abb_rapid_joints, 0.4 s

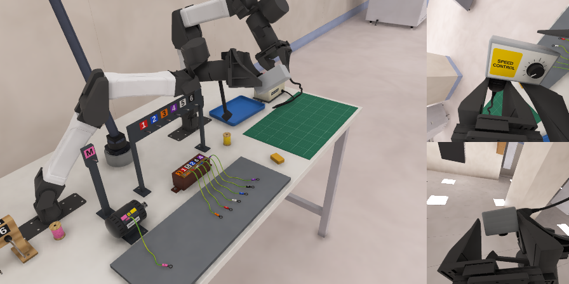R joints 65 41 60 -26 137 -35, 448 205 1125, 94 29 18, -20 89 -41, 75. L joints -6 1 72 65 78 110, 472 265 1134, 67 -14 -73, -71 -40 -57, 30. Camera 895 -519 1514, -55 62 -56, 77 63 -5
T_ROB_R: MoveAbsJ [65.3,41.0,60.3,-26.4,136.9,-35.5], vmax, fine, tool0;
T_ROB_R: g_MoveTo 75.0;
T_ROB_L: MoveAbsJ [-5.7,1.0,72.1,65.3,78.1,109.6], vmax, fine, tool0;
T_ROB_L: g_MoveTo 29.6;

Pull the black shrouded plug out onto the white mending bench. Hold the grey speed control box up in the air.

T_ROB_R: MoveAbsJ [65.4,41.1,60.3,-26.0,136.3,-35.3], vmax, fine, tool0;
T_ROB_R: g_MoveTo 46.1;
T_ROB_L: MoveAbsJ [-5.5,1.0,72.1,65.2,77.5,109.7], vmax, fine, tool0;
T_ROB_L: g_MoveTo 19.6;
